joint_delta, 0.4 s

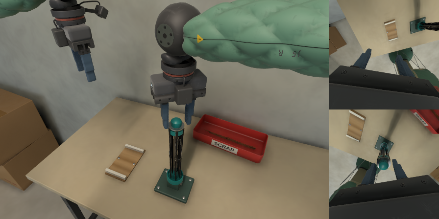R joints 119 25 -99 113 -65 84 35, 601 59 1023, -1 0 -100, 76 -64 0, 46. L joints 130 65 -103 123 117 -101 40, 561 323 1101, 0 0 -100, -32 -95 0, 70. Torso joints 486. Camera 295 -122 1322, 65 46 -60, 57 -82 -2

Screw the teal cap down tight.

R527535522503532536450524 L500499500500500500500500
